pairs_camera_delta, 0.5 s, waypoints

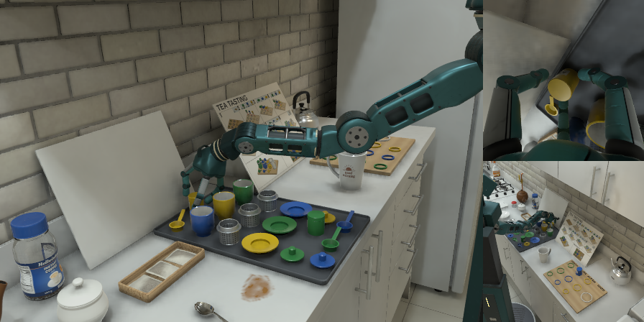R -124 105 1197, -36 85 38, 81 49 -33, 55, tips 0 -36 153, 31 18 153, -31 18 153. Base. Camera 539, -5 -94 -34

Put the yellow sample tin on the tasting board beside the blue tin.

position x=+0 y=+0 z=+0 grip=-14 thumb thumb_x=+0 thumb_y=+8 thumb_z=+0 index index_x=-7 index_y=-4 index_z=+0 middle middle_x=+6 middle_y=-4 middle_z=+0 | base forward=+0 left=+0 turn_left=+0.0
